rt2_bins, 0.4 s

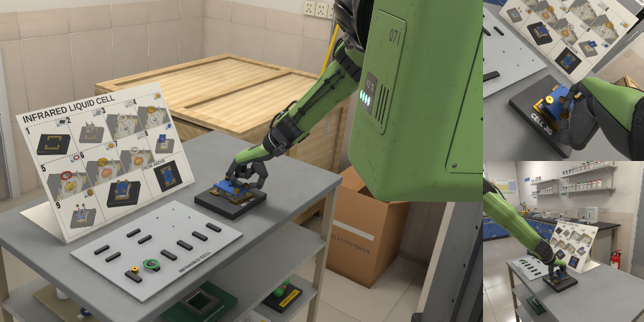R 154 -675 45, 0 0 -100, 86 -51 0, 7, tips 16 32 105, 21 63 108, 6 45 69, -10 41 62. Base. Camera 320 457 658, -12 -90 -42, -99 10 7

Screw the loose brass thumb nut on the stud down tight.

0 128 128 128 128 128 128 255 127 133 128 128 122 127 128 128 128 128 128 128 128 128 128
